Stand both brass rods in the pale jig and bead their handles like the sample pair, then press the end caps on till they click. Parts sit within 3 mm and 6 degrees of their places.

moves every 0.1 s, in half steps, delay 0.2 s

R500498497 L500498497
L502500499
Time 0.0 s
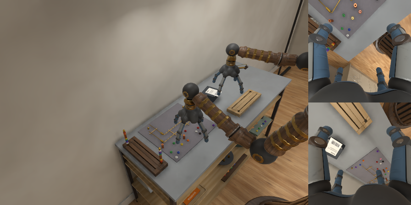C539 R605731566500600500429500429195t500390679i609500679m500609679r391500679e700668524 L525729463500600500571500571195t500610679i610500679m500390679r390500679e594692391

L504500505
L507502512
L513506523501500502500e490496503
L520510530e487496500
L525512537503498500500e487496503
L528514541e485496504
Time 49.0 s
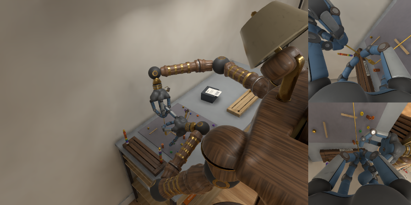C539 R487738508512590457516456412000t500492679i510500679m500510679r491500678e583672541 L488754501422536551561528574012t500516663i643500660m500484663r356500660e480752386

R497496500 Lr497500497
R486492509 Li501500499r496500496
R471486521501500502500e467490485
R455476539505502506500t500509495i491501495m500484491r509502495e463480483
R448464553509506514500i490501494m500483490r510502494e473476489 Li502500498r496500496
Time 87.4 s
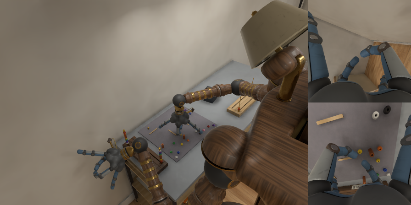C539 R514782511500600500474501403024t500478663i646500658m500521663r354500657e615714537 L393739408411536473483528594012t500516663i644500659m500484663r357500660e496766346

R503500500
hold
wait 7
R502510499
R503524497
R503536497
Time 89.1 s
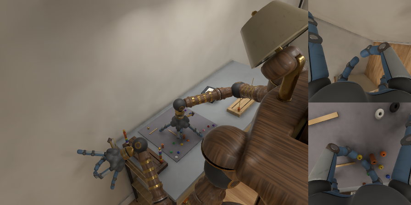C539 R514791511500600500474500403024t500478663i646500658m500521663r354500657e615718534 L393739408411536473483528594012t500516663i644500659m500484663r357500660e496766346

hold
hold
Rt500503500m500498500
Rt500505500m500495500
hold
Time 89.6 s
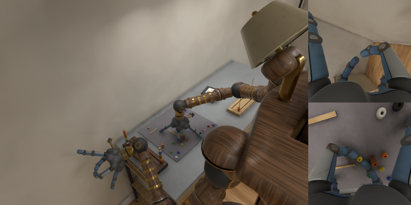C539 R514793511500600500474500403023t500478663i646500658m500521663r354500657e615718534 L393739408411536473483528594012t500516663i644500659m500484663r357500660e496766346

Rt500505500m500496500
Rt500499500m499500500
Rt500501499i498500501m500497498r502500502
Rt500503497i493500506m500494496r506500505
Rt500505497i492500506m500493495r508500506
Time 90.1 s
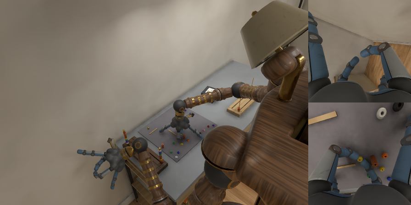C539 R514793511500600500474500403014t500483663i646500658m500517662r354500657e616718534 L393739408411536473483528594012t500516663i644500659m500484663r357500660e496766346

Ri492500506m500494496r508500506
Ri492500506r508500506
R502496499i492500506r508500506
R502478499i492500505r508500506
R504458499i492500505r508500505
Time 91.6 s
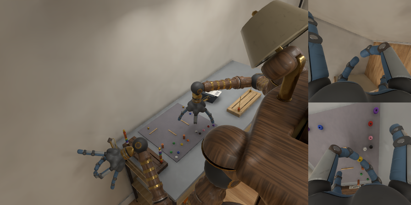C539 R546768524499600500480500402012t500484662i616500677m500516661r384500677e646707539 L393739409411536473483528594012t500516663i644500659m500484663r357500660e496766346

R597472540499494498500e594466480
R597470540502496499500
R597470537502496499500
R597470540499494498500
R596470538499494498500
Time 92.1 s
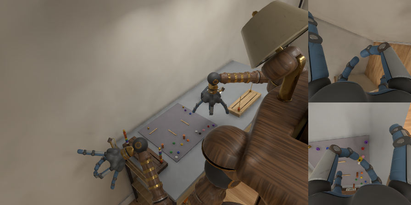C539 R573761535499600500485500401012t500484662i616500677m500516661r384500677e675699532 L393738409411536473483528594012t500516663i644500659m500484663r357500660e496766346

R596470538502496499500
R596472538502494499500
R596470538499494498500
R596470538499496498500e559466455
R596470538502496499500e559462452
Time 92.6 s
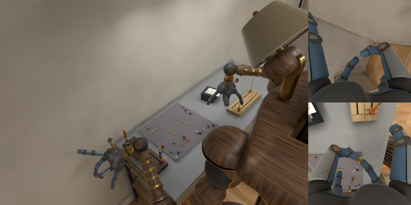C539 R600753547499600500491500400012t500484662i616500677m500516661r384500677e699691519 L394738409411536473483528594012t500516663i644500659m500484663r357500660e496766346

R591472536502496499500
R585474532500496497500
R564478525500496497500
R544486516
R521492506500498500500
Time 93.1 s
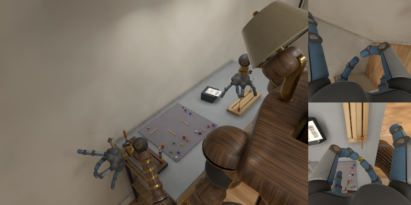C539 R625746557500600500496500400012t500484662i616500677m500516661r384500677e714683505 L394738409411536473483528594012t500516663i644500659m500484663r357500660e495766346

R506496501
R500498497502500499500
hold
R499500496
R499514496
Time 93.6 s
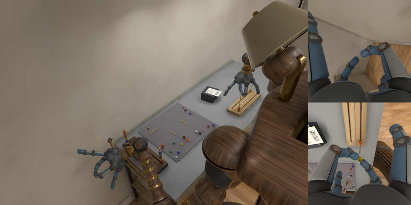C539 R629745559500600500497500400012t500484662i616500677m500516661r384500677e717682502 L393738409411536473483528594012t500516663i644500659m500484663r357500660e495766346

R496528495
R496530495
R499528496
R499532496
R499538496
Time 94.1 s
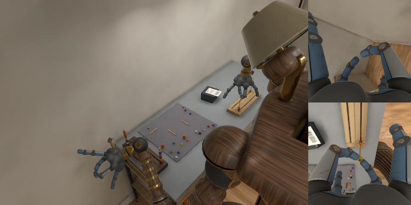C539 R629751558500600500497500400012t500484662i616500677m500516661r384500677e716685502 L394738409411536473483528594012t500516663i644500659m500484663r357500660e495766346

R502552496
R502566496e495530494
R502570496e495528494
R502566496e494532492
R501550494
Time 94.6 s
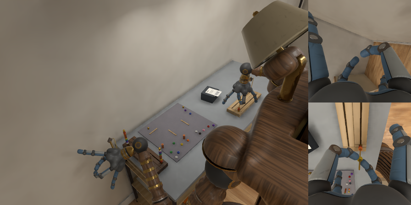C539 R629766558500600500497500400012t500484662i616500677m500516661r384500677e715692500 L394738409411536473483528594012t500516663i644500659m500484663r357500660e495766346

R502534496
R500516497
R500502497
hold
hold
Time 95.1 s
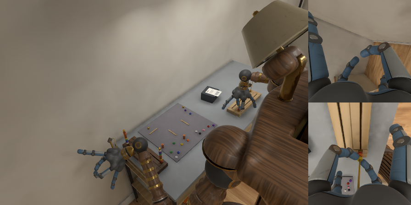C539 R629776558500600500497500400012t500484662i616500677m500516661r384500677e714698498 L394738409411536473483528594012t500516663i644500659m500484663r357500660e496766346

hold
hold
hold
R499496496
hold
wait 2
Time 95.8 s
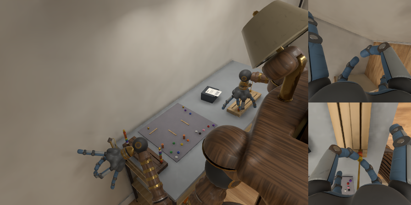C539 R629776558500600500497500400012t500484662i616500677m500516661r384500677e715698498 L394738409411536473483528594012t500516663i644500659m500484663r357500660e496766346

Rt500502499m500497499
Rt500500499m500499500
Rt500499500m500501500
Rt500498499m500502499
Rt500498500m500503499
Rt500497500m500503500
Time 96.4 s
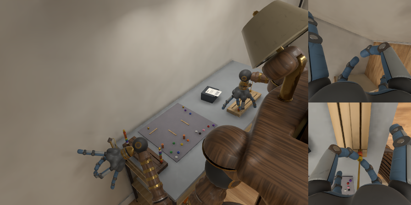C539 R629776557500600500497500400014t500483662i616500677m500516662r384500677e715698498 L394738409411536473483528594012t500516663i644500659m500484663r357500660e496766346

Ri505500497r495500497
Ri516500491m500502501r483500491
R500488497t500499501i517500491m500502501r483500490
R500470497i517500490r484500490
R499444498i514500490r485500489
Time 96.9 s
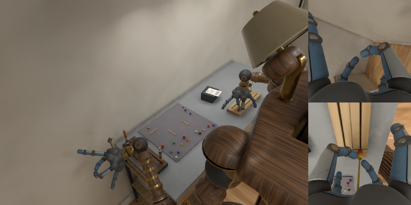C539 R629776557500600500497500400021t500479662i621500674m500520662r379500674e714698498 L394738409411536473483528594012t500516663i644500659m500484663r357500660e496766346

R499420498t500499500i512500491r488500491
R500404497i509500493r491500493
R500398497
R484408490
R457430476
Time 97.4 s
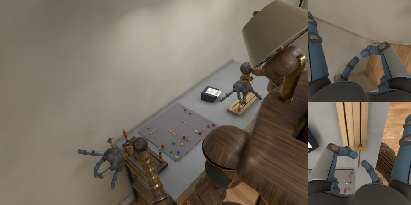C539 R629759558500600501497501400023t500478663i644500659m500521662r356500659e716690500 L394738409411536473483528594012t500516663i644500659m500484663r357500660e496766346

R433462465e468482546
R418498456e459498551
R413520453
R411526451
R411526451i501500499
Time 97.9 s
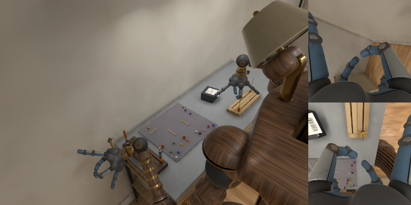C539 R616745551500600501497501400024t500478663i645500658m500521662r354500658e711683509 L393739409411536473483528594012t500516663i644500659m500484663r357500660e495766346

R411526451
R413524453500498500500
R411524451
R411526451
R411526451500498503500
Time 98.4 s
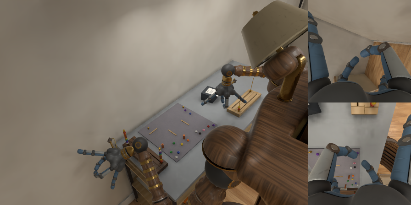C539 R591753538501600500497500400024t500478663i645500659m500521662r354500658e693690524 L394738409411536473483528594012t500516663i644500659m500484663r357500660e495766346

R413524453
R413524453e408522536
R413524453
R411524451
R411526451501498502500
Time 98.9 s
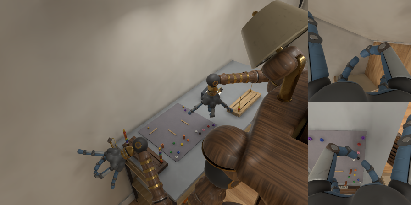C539 R566760526501600500498500400024t500478663i645500659m500521662r354500658e669698535 L394738409411536473483528594012t500516663i644500659m500484663r357500660e496766346

R413524453
R413524453
R414524454
R417524454
R419524457500498503500
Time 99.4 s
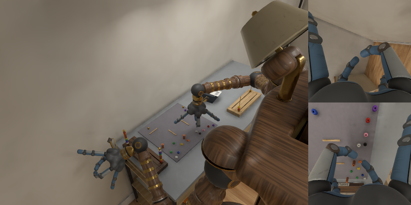C539 R541768513501600500499500400024t500478663i645500659m500521662r354500658e640705541 L393739409411536473483528594012t500516663i644500659m500484663r357500660e496766346

R433518465
R453512474
R475506485e466500497
R492502493
hold
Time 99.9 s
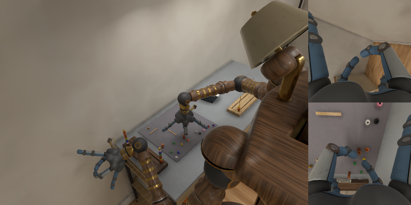C539 R521774503501600500500500400024t500478663i645500659m500521662r354500658e618710539 L393739408411536473483528594012t500516663i644500659m500484663r357500660e496766346

hold
R502498499500500500500
hold
hold
hold
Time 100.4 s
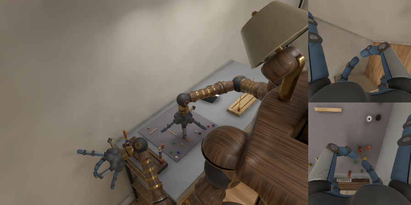C539 R519774503500600500500500400024t500478663i645500659m500521662r354500658e617709539 L393739408411536473483528594012t500516663i644500659m500484663r357500660e496766346

hold
R504500502
hold
hold
hold
hold
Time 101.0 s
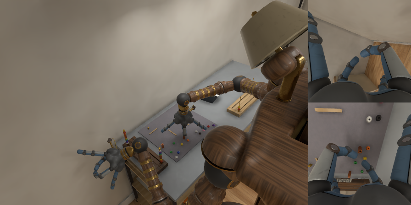C539 R520774503500600500500500400024t500478663i645500659m500521662r354500658e617709539 L393739408411536473483528594012t500516663i644500659m500484663r357500660e496766346

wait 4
R503514497
R503530497
R503544497
R503550497
R503544497
R502530499
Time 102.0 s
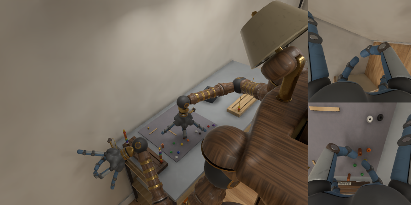C539 R520781503500600500500500400024t500478663i645500659m500521662r354500658e618712538 L393739408411536473483528594012t500516663i644500659m500484663r357500660e496766346

R502514499
hold
hold
hold
hold
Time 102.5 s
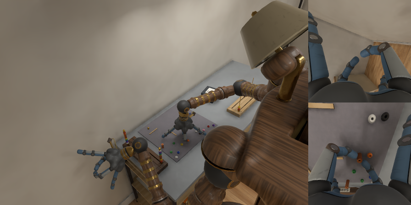C539 R520788503500600500500500400024t500478663i645500659m500521662r354500658e618715536 L393739408411536473483528594012t500516663i644500659m500484663r357500660e496766346

R502500499t500505500m500496501
hold
Rt500505500m500495500
Rt500505500m500494500
Rt500505500m500494500
Rt500501499i501500499m500498498
Rt500502497i499500500m500496495r502500501
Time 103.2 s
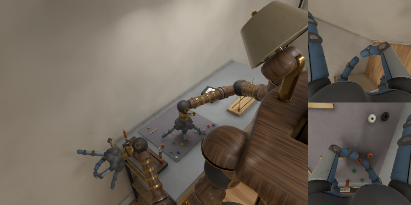C539 R520788503500600500500500400013t500484663i645500659m500517663r354500658e618716536 L393739408411536473483528594012t500516663i644500659m500484663r357500660e496766346

Rt500504495i496500504m500493493r506500505
Rt500505496i492500506m500492494r508500506
Ri492500506r508500506
R502486499i492500506r508500506
R502468499i492500505m500493496r508500506
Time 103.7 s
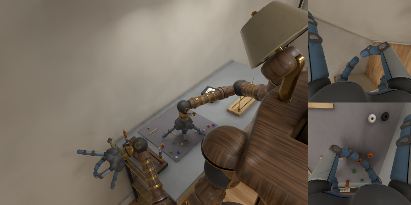C539 R520788503500600500500500400011t500485662i639500663m500515662r359500662e618716536 L393739408411536473483528594012t500516663i644500659m500484663r357500660e496766346

R513446503i492500505r508500505
R531430513i493500504r508500505
R553430527i492500504r508500505e549464519
R576448539i493500504r508500505e578466517
R589464546i494500503r509500505
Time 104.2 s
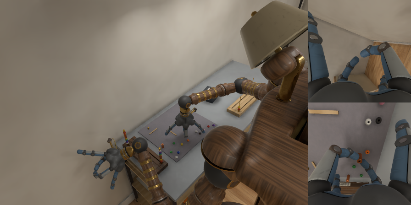C539 R523777504500600500500500400011t500485662i627500672m500515662r371500670e621711539 L393739408411536473483528594012t500516663i644500659m500484663r357500660e496766346

R593470545i494500503r506500503
R593470545499502498500
R592470546r503500501
R592468546
R591468545
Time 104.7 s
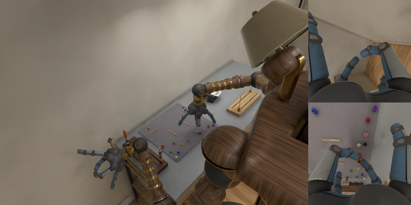C539 R546766516499600500499500400011t500485662i618500676m500515662r381500676e648704540 L393738409411536473483528594012t500516663i644500659m500484663r357500660e496766346

R591470545
R589470546e589464474
R591468545500502497500
R591468545
R589470543
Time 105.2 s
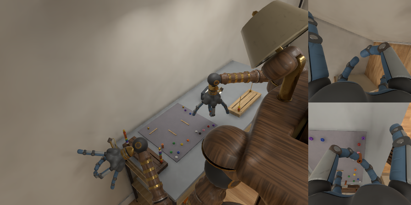C539 R572758529499600500499500400011t500485662i617500677m500515662r384500677e676696533 L393738409411536473483528594012t500516663i644500659m500484663r357500660e496766346

R591468545
R591468545500502500500
R589468543
R588468545
R588470545e550470457
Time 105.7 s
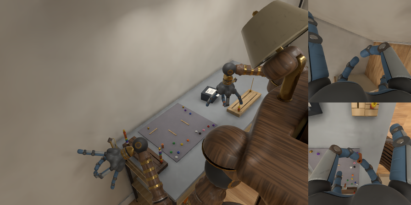C539 R597750542500600500498500400011t500485662i617500677m500515662r384500677e699688519 L394738409411536473483528594012t500516663i644500659m500484663r357500660e496766346

R588470545e544468459
R584470540502502499500e538474461
R571474533e527480470
R550480524e518484481
R529488513
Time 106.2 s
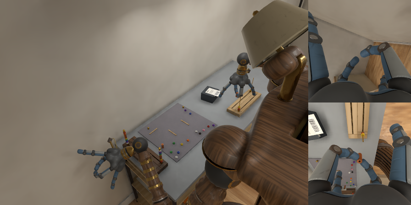C539 R622742555499600500497500400011t500485662i617500677m500515662r384500677e714681506 L394738409411536473483528594012t500516663i644500659m500484663r357500660e496766346

hold
R502498499
R500498497
hold
hold
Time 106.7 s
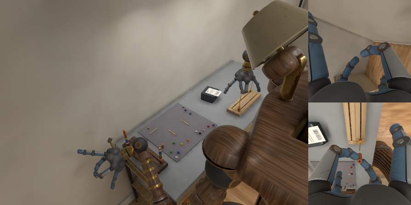C539 R629739559500600500497500400011t500485662i617500677m500515662r384500677e717679502 L393739409411536473483528594012t500516663i644500659m500484663r357500660e496765346

hold
R498498494
hold
hold
R500496497
hold
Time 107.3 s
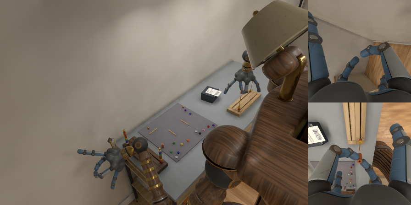C539 R629739558500600500497500400011t500485662i617500677m500515662r384500677e717679502 L394738409411536473483528594012t500516663i644500659m500484663r357500660e496765346

R500500497
R500512497
R502522499
R502528499
R500528497
R500520497
R499512496
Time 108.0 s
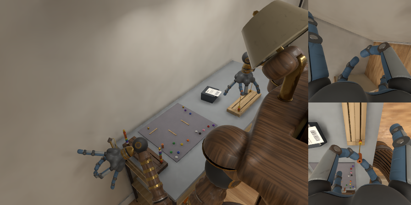C539 R629744558500600500497500400011t500485662i617500677m500515662r384500677e717682502 L394738409411536473483528594012t500516663i644500659m500484663r357500660e496765346

R499504496
R500500497
hold
hold
R500512497
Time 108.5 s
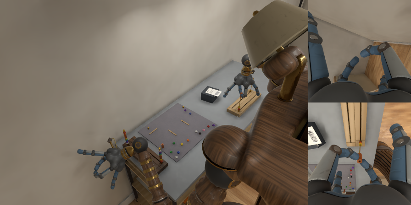C539 R629748558500600500497500400011t500485662i617500677m500515662r384500677e716684501 L394738409411536473483528594012t500516663i644500659m500484663r357500660e496765346

R500528497
R499546496
R501558494e495524497
R501562494
R502558496
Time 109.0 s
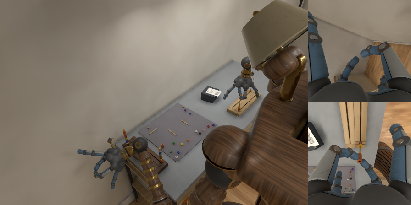C539 R629754558500600500497500400011t500485662i617500677m500515662r384500677e716688500 L394738409411536473483528594012t500516663i644500659m500484663r357500660e496765346

R502544496
R500528497
R500512497
hold
R500498497
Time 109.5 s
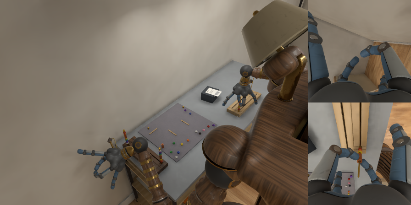C539 R630769558500600500497500400011t500485662i617500677m500515662r384500677e715694498 L394738409411536473483528594012t500516663i644500659m500484663r357500660e496765346

hold
Rt500503498i499500500m500495497r501500500
Rt500501499m500498499r501500500
Rt500499500i501500500m500501500r499500500
Rt500499500i501500500m500501500r499500500
Rt500498500m500502500
Rt500498499m500502499
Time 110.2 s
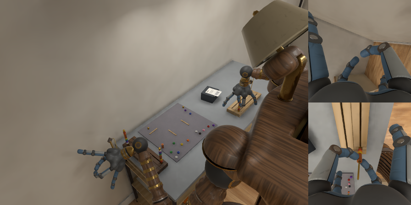C539 R630769558500600500497500400013t500484663i616500677m500516663r384500677e715695498 L394738409411536473483528594012t500516663i644500659m500484663r357500660e496765346

Rt500496499m500504499
Rt500497500i508500496m500504500r492500496
Ri517500490r483500490
Rt500499501i521500487r477500486
R500494497i519500487r482500488
